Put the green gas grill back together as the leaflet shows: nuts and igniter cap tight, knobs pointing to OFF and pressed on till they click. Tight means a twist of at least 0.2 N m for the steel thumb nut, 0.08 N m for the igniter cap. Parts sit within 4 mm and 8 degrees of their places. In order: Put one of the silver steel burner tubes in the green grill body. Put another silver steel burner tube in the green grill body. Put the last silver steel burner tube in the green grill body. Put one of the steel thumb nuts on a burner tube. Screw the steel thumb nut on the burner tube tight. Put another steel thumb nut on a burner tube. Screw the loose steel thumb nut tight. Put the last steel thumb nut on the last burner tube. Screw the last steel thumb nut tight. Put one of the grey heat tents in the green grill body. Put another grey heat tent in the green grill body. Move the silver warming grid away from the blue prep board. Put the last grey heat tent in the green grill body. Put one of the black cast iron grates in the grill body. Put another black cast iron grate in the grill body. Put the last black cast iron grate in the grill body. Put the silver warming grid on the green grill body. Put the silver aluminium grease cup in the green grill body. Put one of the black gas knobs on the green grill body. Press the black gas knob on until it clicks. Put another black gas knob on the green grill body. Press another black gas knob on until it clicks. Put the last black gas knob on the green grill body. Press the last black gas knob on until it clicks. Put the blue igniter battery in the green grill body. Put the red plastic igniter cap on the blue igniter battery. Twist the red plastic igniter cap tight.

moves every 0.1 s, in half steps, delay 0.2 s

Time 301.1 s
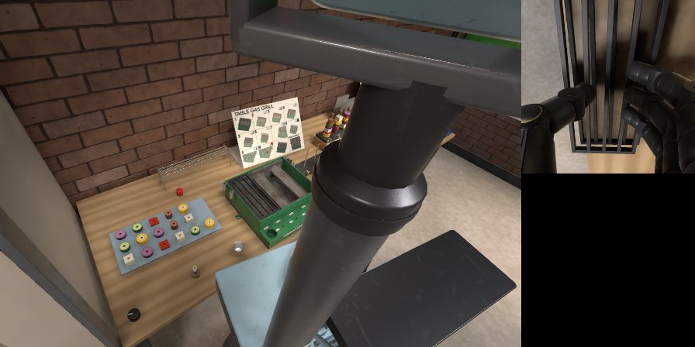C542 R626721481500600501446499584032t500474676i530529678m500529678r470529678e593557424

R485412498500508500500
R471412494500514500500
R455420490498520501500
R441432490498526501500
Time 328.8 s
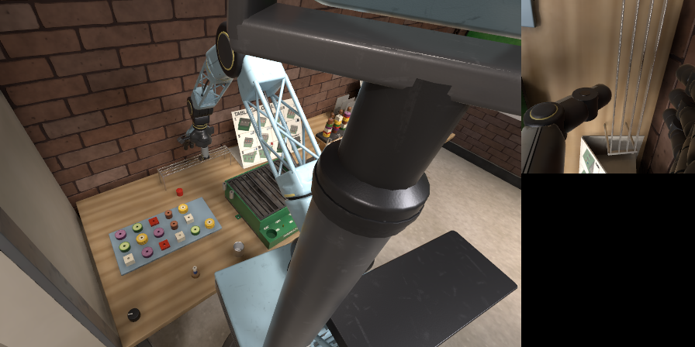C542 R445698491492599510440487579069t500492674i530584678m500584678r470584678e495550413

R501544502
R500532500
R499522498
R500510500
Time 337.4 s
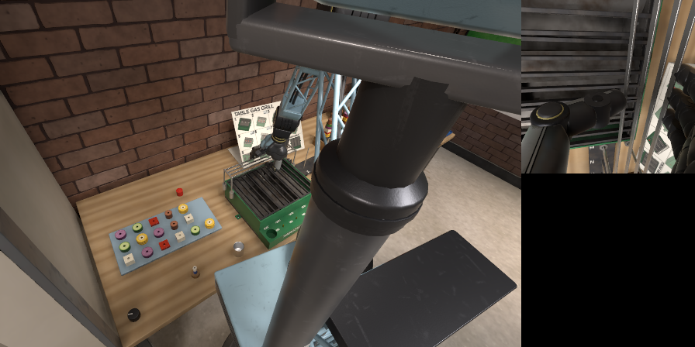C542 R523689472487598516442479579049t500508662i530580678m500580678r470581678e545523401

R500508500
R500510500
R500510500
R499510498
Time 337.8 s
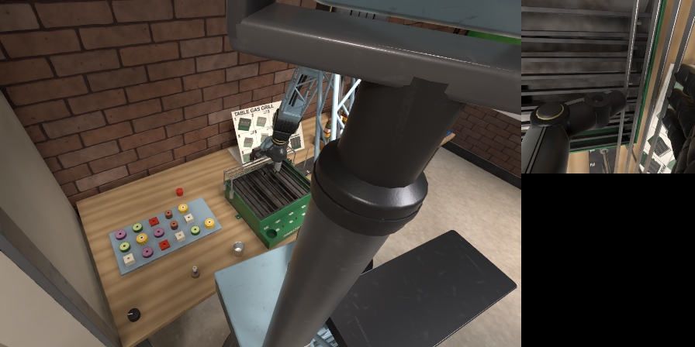C542 R523692472487598516442479579049t500508662i530580678m500580678r470581678e545524403

R499508498
R500504500
R500498500
hold
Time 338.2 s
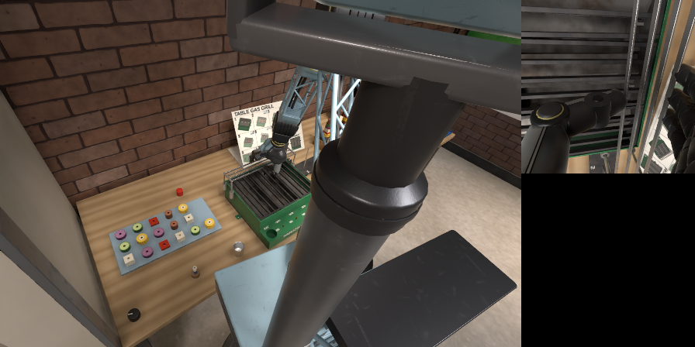C542 R523694472487598516442479578049t500508662i530580678m500580678r470581678e545526404

hold
hold
hold
hold
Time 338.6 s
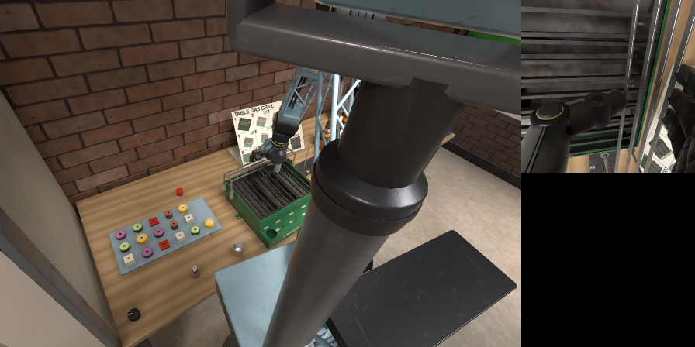C542 R523694472487598516442479578049t500508662i530580678m500580678r470581678e545526404

Rt500486509i500502501m500502501r500503500
Rt500482510i500500501m500500501r500502500
Rt500482510i500500501m500500501
R500502500t500488506i500503500m500503500r500501500
R502500499t500499501i500504500m500504500
R500500500t500504499i500503499
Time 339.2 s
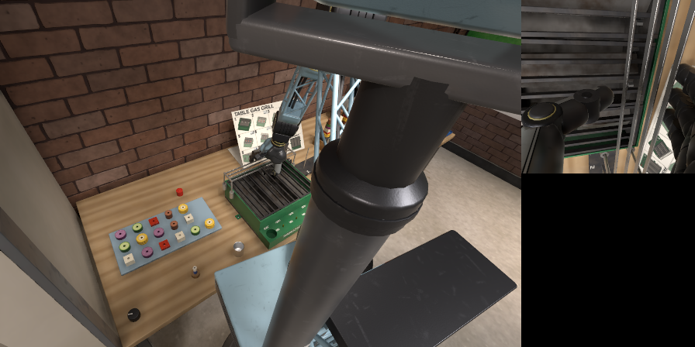C542 R523694472487598517442479578066t500492671i530582679m500582679r470583678e545526404

Rt500503500i500500499m500500499
Rt500500501
Rt500499502r500501500
hold
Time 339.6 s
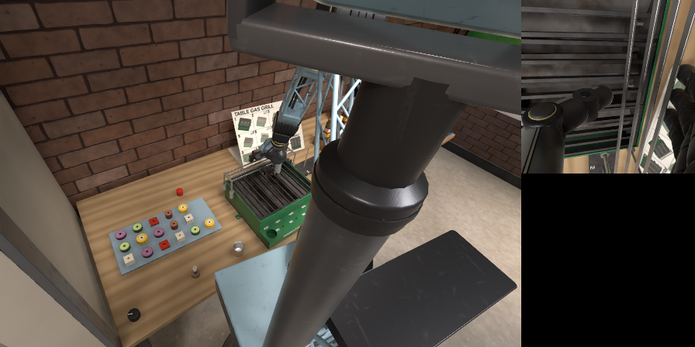C542 R523694472487598517442479578068t500493672i530584678m500584678r470584678e545526404

hold
Rt500499500
R502498499t500499500
R500482500t500499500
R500466500t500501500
R499454498t500501500
R499454498
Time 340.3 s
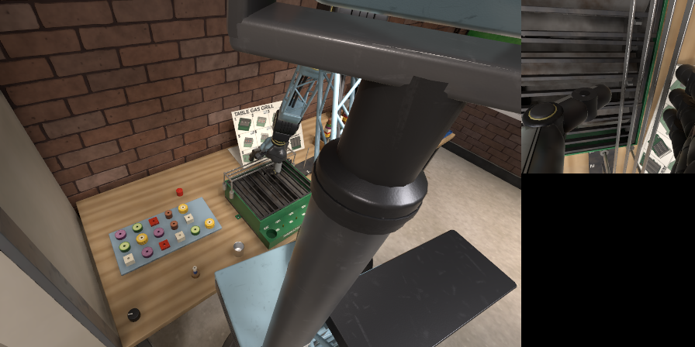C542 R523691472487598517442479578070t500491673i530584678m500584678r470585678e545525403

R500470500
hold
hold
hold
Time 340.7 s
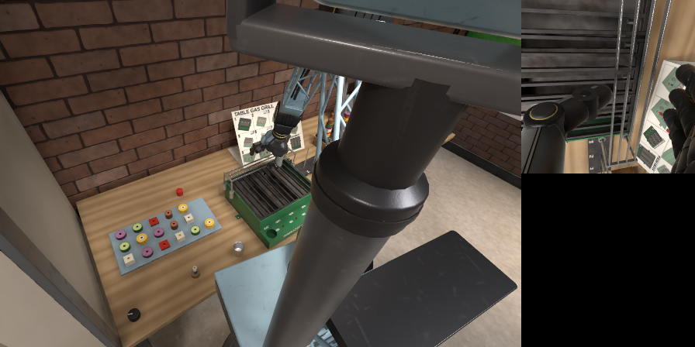C542 R523684472487598517442479578069t500492673i530584678m500584678r470585678e545520397

R493478490
R480460475
R461466445
R443486421
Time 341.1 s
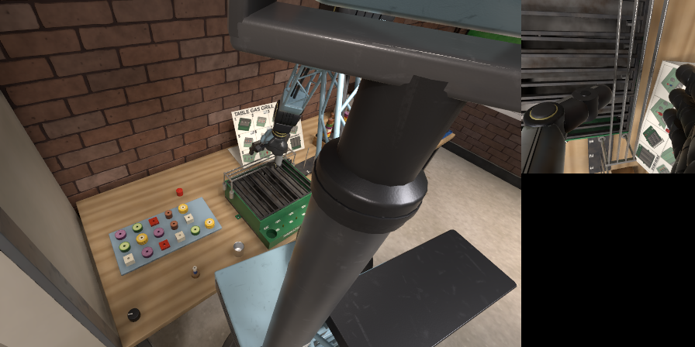C542 R522681471487598517442479578069t500492673i530584678m500584678r470585678e545519395

R438496418
R445498425
R459500439
R471500458
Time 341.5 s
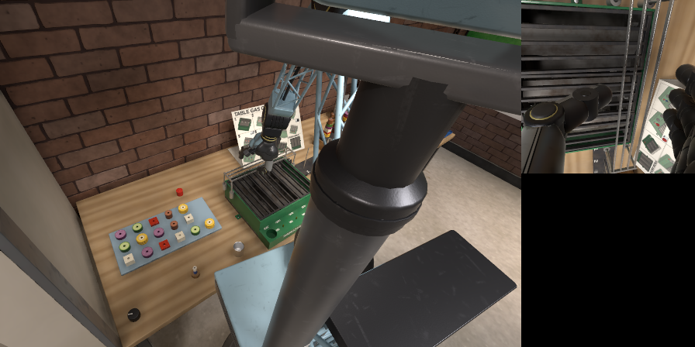C542 R510678455487598517442479578069t500492673i530584678m500584678r470585678e539514384

R486500479
hold
R500500500
hold
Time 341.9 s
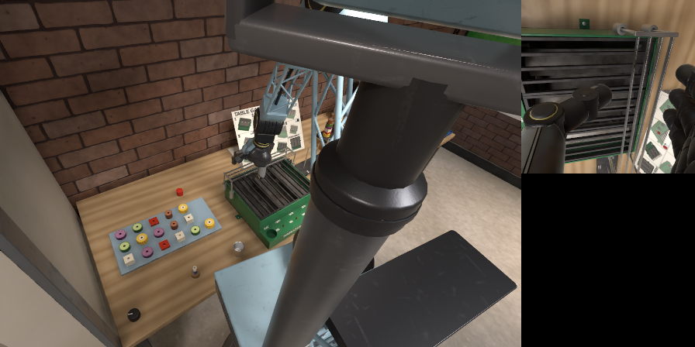C542 R505678447487598517442479578069t500492673i530584678m500584678r470585678e535511379

B499500499
B491500491
B476500477
B461501464
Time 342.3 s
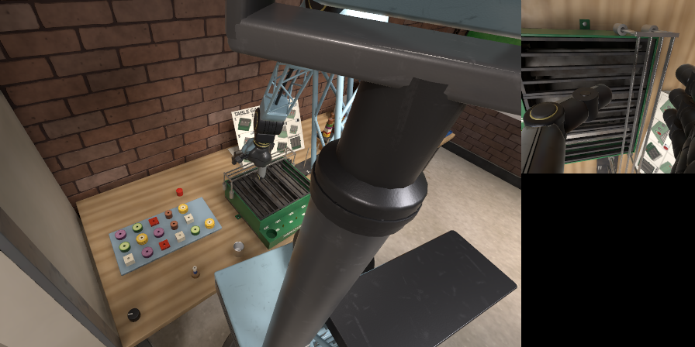C542 R505678447487598517442479579069t500492673i530584678m500584678r470585678e535512379

R505496496 B453502456
B453502455
B460501463
B473501476
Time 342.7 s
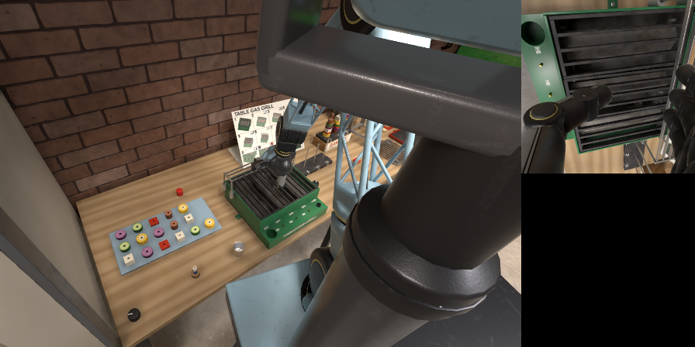C542 R527677436489598518451479585069t500492673i530584678m500584678r470585678e547512367

hold
R497502503
hold
hold
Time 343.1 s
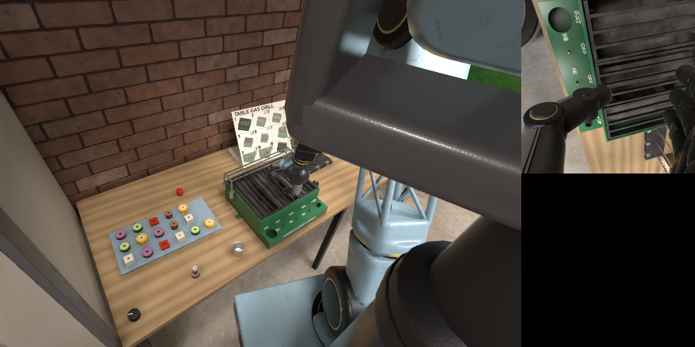C542 R538677429490598519456479587069t500492673i530584678m500584678r470585678e556511356

hold
hold
hold
R500500500
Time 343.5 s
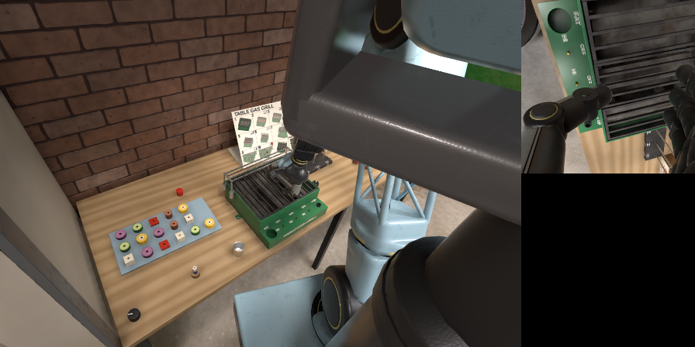C542 R538677429490598519456479587069t500492673i530584678m500584678r470585678e556511356

hold
hold
R488506487498514499500t500474503i500497500m500496500r500497500
R474510474498530499500t500465502i500494500m500493500r500494500e461500495
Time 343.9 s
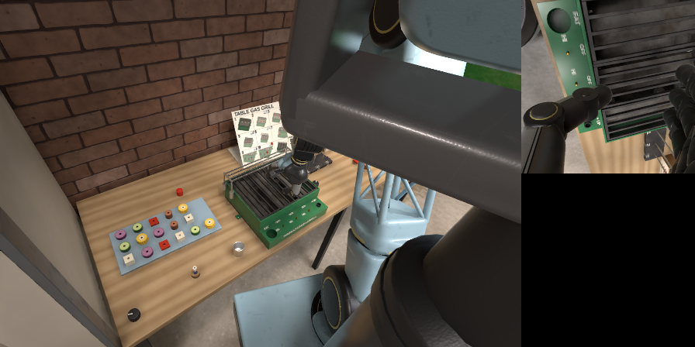C542 R537678429490598518456479587069t500492673i530584678m500584678r470585678e556512357

R463514467498540499500i500491500m500491500r500491500e454500493
R463516465495544497500t500483500i500490500m500490500r500490500e448504492
R463518465495544497500i500490500m500490500r500490500e444506494
R458518462496546499500i500490500m500489500r500490500e444506494
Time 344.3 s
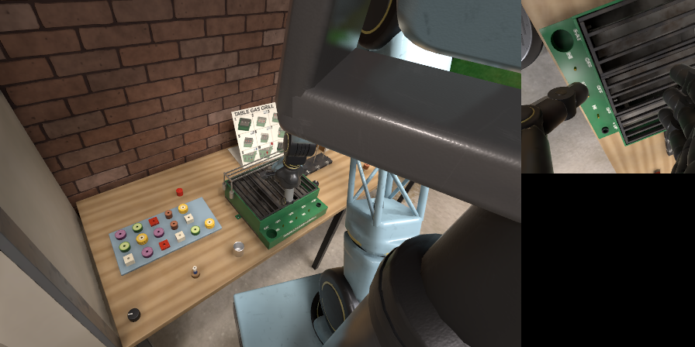C542 R532680424495598518477481595090t500462676i530576678m500576678r470576678e549511356

R457520459494550500500t500489500i500489500m500489500r500490500e446508495
R457520459494552500500i500489500m500489500r500489500e449510496
R454522457494554500500i500489500m500489500r500489500
R452522456494556502500t500498500i500489500m500489501r500489500
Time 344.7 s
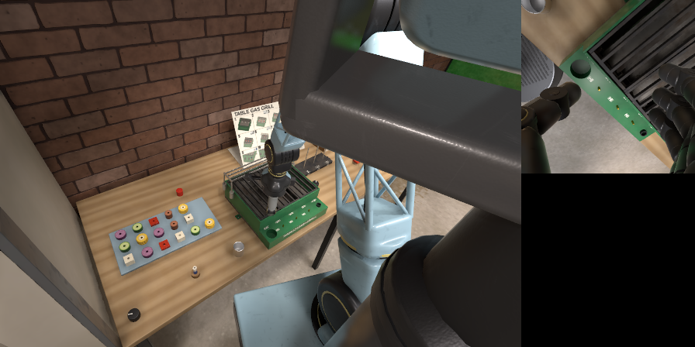C542 R523684416501599514512486598085t500453676i530563678m500562678r470564678e538513355

R446524451493560504500t500502500i500489500m500489501r500489500
R442526446493566504500t500506500i500489500m500489500r500489500
R440528445493570504500t500504500i500490500m500495500r500489500
R438528443493570506500t500504500i500495500m500495500r500495500
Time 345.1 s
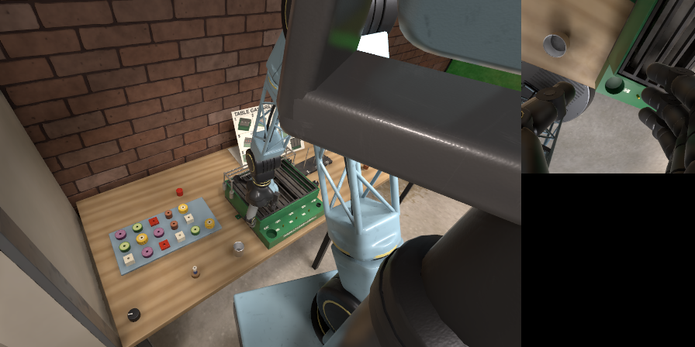C542 R512689405504600508553491584076t500450676i530549678m500549678r470550678e525515353

R446532449495564506500t500505500i500496500m500496500r500495500
R456536457495554506500t500503500i500499500m500498500r500499500
R471538471497536505500t500501500
R485538486499518504500t500501500m500499500r500499500
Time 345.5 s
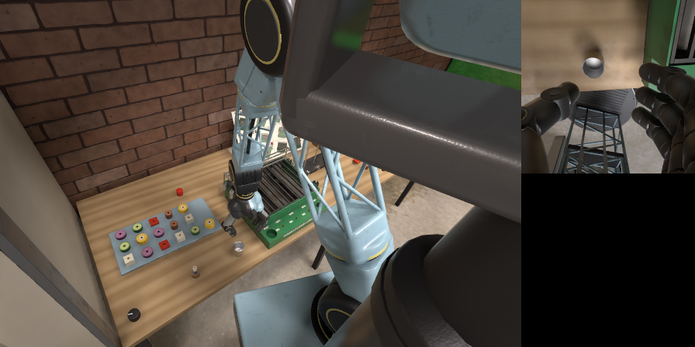C542 R500696394504600502588496548064t500455676i530542678m500542678r470542678e512519350

R496526495t500506499i500497500m500497500r500497500
Rt500501500i500499500m500499500r500499500
R500500500t500501500m500499500
R500498500500500500500
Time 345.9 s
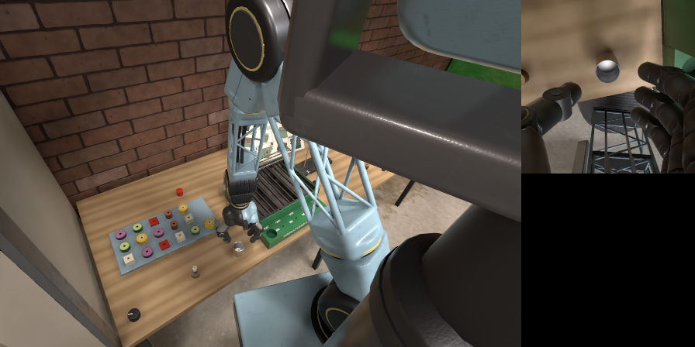C542 R497703391502600501593498537060t500458676i530541678m500541678r470540678e507524355

R501500502
hold
R502514499
R502534499
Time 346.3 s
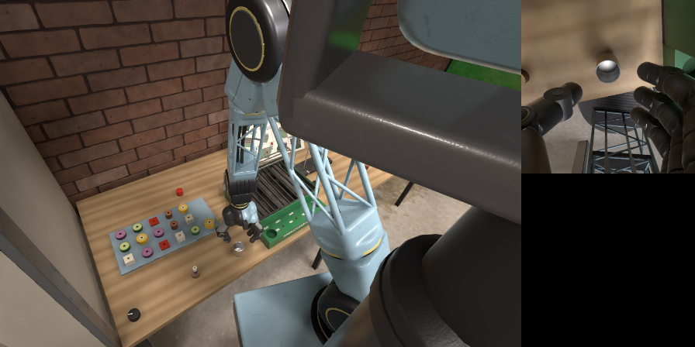C542 R496703391502600501593498537060t500458676i530541678m500541678r470541678e507524355

R500550500
R500558500
R501556498
R502548499
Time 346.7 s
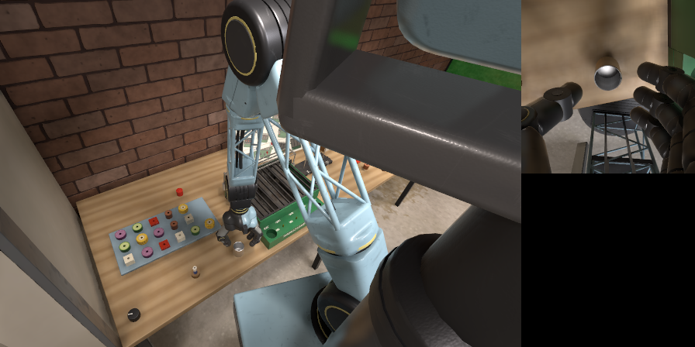C542 R497711391502600501593498537060t500458676i530541678m500541678r470541678e505528361

R500536500
R500526500
R500514500
hold
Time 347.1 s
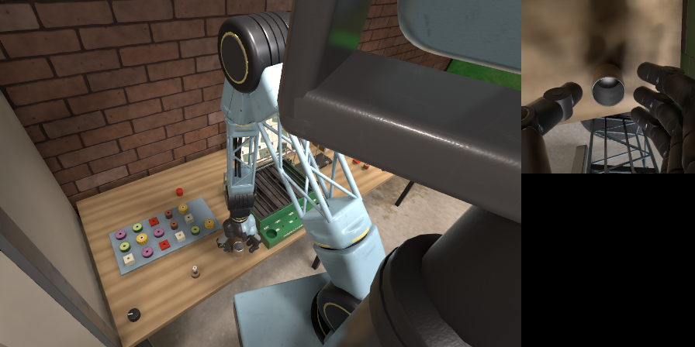C542 R497720391502600501593498537060t500458676i530541678m500541678r470541678e502537371

hold
Rt500501500i500499500m500499500r500499500
Rt500504500i500496500m500495500r500496500
Rt500508500i500492500m500492500r500492500
Rt500510500i500490500m500490500r500490500
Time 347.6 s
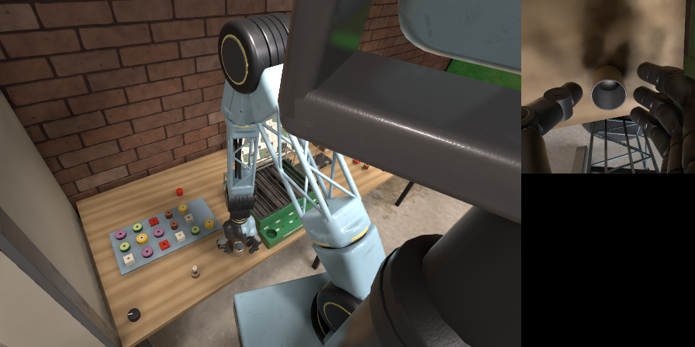C542 R497722391502600501593498537059t500458676i530540678m500540678r470540678e502538373

Rt500511500i500489500m500494500r500489500
Rt500504499i500498499m500497499r500498499
Rt500501500i500499500m500499500r500499500
Ri500497500r500497500
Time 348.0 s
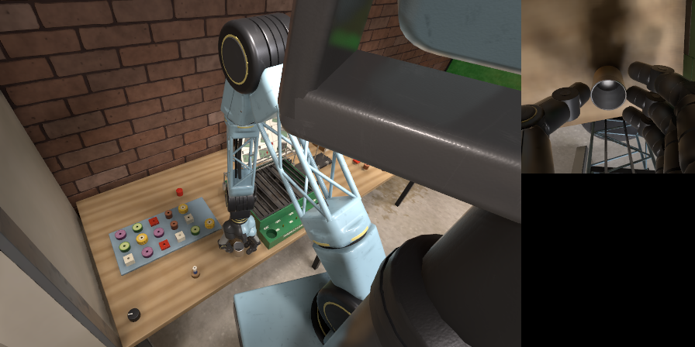C542 R497722391502600501593498537040t500468676i530529678m500531678r470529678e502538373

Rt500505499i500497500m500498500r500497500
Rt500511497i500495499m500495499r500495499
Rt500515496i500495498m500492498r500494498
R500482500t500512497
